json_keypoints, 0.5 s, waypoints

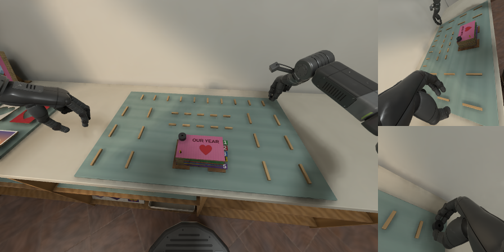R 709 -412 49, 0 0 -100, 96 -28 0, 19, tips 16 29 124, 24 63 125, 6 64 125, -10 42 56, -22 41 51. L 434 334 147, 0 0 -100, -58 82 0, 32, tips 15 -23 125, 24 -70 125, 6 -70 125, -10 -41 66, -21 -39 60. Base. Head 0 36. Camera 191 1 419, 66 0 -75, 0 -100 0
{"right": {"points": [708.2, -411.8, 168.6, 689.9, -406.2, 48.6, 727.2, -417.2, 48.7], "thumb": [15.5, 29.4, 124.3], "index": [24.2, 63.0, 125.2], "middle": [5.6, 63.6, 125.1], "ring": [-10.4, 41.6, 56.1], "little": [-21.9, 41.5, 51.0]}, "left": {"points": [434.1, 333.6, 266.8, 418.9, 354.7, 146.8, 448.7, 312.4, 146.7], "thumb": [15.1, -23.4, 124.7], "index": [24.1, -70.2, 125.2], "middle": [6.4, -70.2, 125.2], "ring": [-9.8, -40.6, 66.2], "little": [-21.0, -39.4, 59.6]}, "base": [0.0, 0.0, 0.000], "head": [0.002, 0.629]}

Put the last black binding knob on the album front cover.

{"right": {"points": [635.3, -310.9, 194.3, 623.2, -313.9, 74.3, 646.8, -308.1, 74.3], "thumb": [17.2, 44.3, 120.2], "index": [22.8, 56.7, 123.6], "middle": [5.5, 56.3, 122.4], "ring": [-10.4, 42.6, 55.7], "little": [-21.1, 40.6, 51.5]}, "left": {"points": [433.6, 333.7, 266.6, 418.4, 354.8, 146.6, 448.3, 312.4, 146.6], "thumb": [15.0, -23.5, 124.7], "index": [24.1, -70.3, 125.2], "middle": [6.4, -70.1, 125.2], "little": [-20.7, -39.4, 59.7]}}
